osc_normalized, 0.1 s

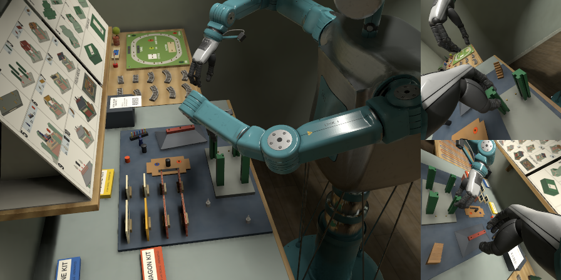R 469 -268 213, 4 3 -100, 77 64 5, 35, tips 15 22 124, 21 71 125, 4 72 125. L 462 -93 113, -25 -4 -97, 4 100 -5, 19, tips 16 -28 125, 21 -63 125, 4 -62 125. Base. Camera 634 1006 915, -12 -79 -60, -99 15 -1

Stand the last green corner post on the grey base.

[0.000, 0.000, 0.000, 0.000, 0.000, 0.000, 0.27, 0.000, 0.000, 0.000, 0.000, 0.000, 0.000, 0.000, 0.000, 0.000, 0.000, 0.000, 0.000, 0.000, 0.000, 0.000, 0.54, -0.001, 0.007, 0.001, -0.004, -0.014, 0.002, 0.000, 0.000, 0.000, 0.000, 0.000, 0.000]
